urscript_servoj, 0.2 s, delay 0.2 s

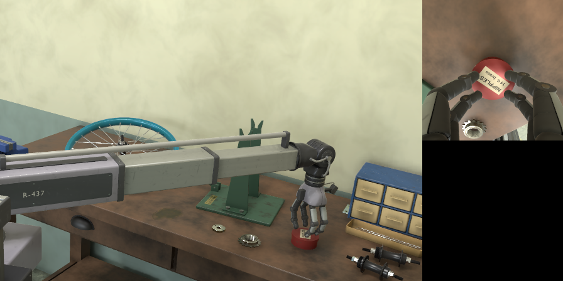R joints 55 235 239 0 -90 90, 601 -778 52, 0 0 -100, -82 -58 0, 39, tips 19 -28 146, 18 27 146, -18 27 146, -18 -26 146. Torso joints 848. Camera -943 -600 831, 94 9 -33, 12 -99 10
servoj([0.9531, 0.235, 0.239, -0.0041, -1.5723, 1.5714])
rq_move(176)
set_thumb([0.019, -0.028, 0.146])
set_index([0.018, 0.027, 0.146])
set_middle([-0.018, 0.027, 0.146])
set_ring([-0.018, -0.026, 0.146])
set_torso([0.848])

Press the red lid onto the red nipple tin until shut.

rq_move(169)
set_thumb([0.019, -0.029, 0.147])
set_index([0.018, 0.030, 0.147])
set_middle([-0.018, 0.030, 0.147])
set_ring([-0.018, -0.029, 0.147])
set_torso([0.843])
